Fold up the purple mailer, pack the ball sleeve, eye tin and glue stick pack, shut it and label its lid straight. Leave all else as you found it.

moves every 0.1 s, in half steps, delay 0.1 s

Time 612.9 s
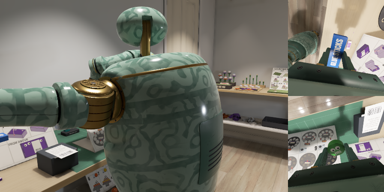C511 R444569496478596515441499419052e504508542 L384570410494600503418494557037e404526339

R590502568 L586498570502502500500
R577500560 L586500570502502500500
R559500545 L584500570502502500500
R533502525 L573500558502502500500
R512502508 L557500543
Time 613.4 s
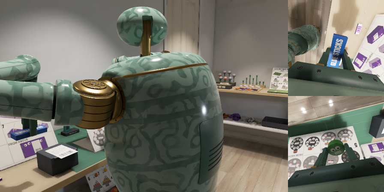C511 R465569513478596515442499419052e531512552 L406570429493600504419492558037e397521356

R502500500 L531500525502500500500
hold
hold
hold
hold
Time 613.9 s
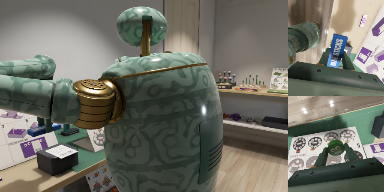C511 R466570514479597515442500419052e532512553 L414570435492600505419491558037e395518364

hold
B500498500
B500494500
B500490500
B500486500
B500481499
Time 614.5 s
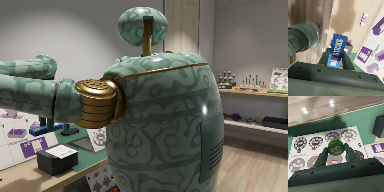C511 R468570516479597515442500419052e534512555 L415570437492600505419491558037e397518366

B500477499
B500473499
B500469499
B500465499
B500462499
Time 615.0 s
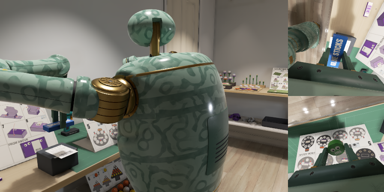C511 R476570527479597515441500419052e542512565 L423570448492600505419491558037e404518377

B500458499
B500455499
B500452499
B500449499
B500446499
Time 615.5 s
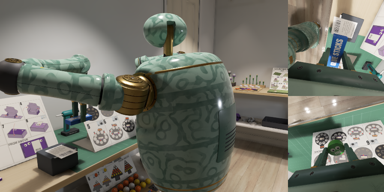C511 R490570546479597515441500419052e556512584 L437570467492600505420491559037e418518396

B500444498
B500442498
B500440499
B500438499
B500437498
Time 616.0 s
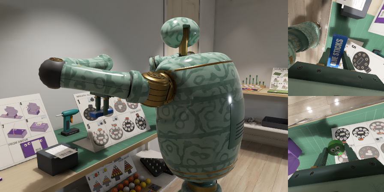C511 R508570571479597516441500419052e575512609 L455570493492600505420491559037e436518422

B500436498
B500435498
B500434498
B500434498
B500434499
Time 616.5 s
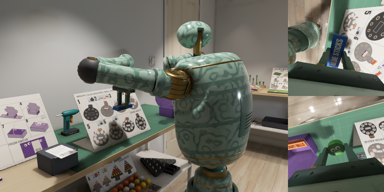C511 R530570600479597516440500420052e597512637 L476570522492600505420491560037e456518451

B500435499
B500435498
B500436498
B500438498
B500439498
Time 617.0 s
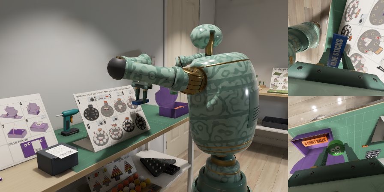C511 R552570628479597516440500420052e619512665 L498570551492600505421491560037e477518480

B500441499
B500443499
B500445498
B500447498
B500450499
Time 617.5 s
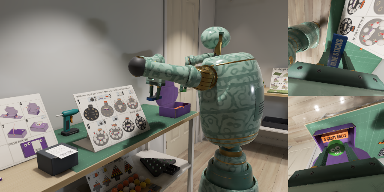C511 R572570654479597516439500421052e639512691 L517570577492600505421491561037e496518506

B500453499
B500457499
B500460499
B500463499
B500467499
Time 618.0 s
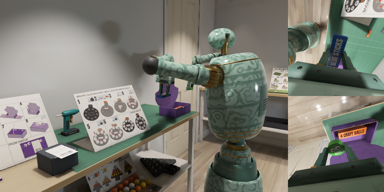C511 R588570674479597516439500421052e655512710 L532570597492600505421491561037e511518526

B500471499
B500475500
B500479500
B500483499
B500487499
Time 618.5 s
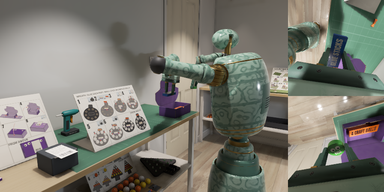C511 R597570686479597516439500421052e665512722 L542570610492600505421491561037e520518539

B500492500
B500496500
hold
hold
R472510489
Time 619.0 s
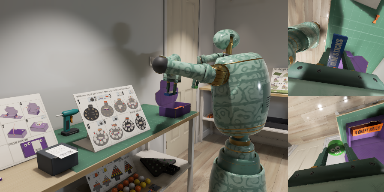C511 R600570689480597516439500421052e667512726 L544570613492600505422491561037e523518542

R441522477
R415532466
R401538462
R395540459
R393540459
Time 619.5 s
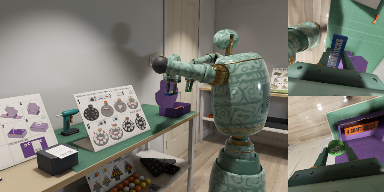C511 R583576683481597516438501421052e647514722 L544570613492600505421491561037e523518542

R395546461
R403552466
R428558482
R456556497
R480536504
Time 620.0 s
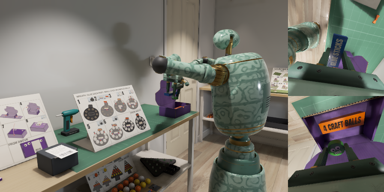C511 R557590674481597516438501421052e623523710 L544570613492600505422491561037e523518542

hold
hold
hold
hold
R502518500
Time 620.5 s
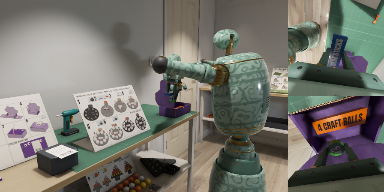C511 R555594675480597516438500421052e622527710 L544570613492600505422491561037e523518542

R502538498
R502554496
R504562498500502500500
R504560498
R502552498
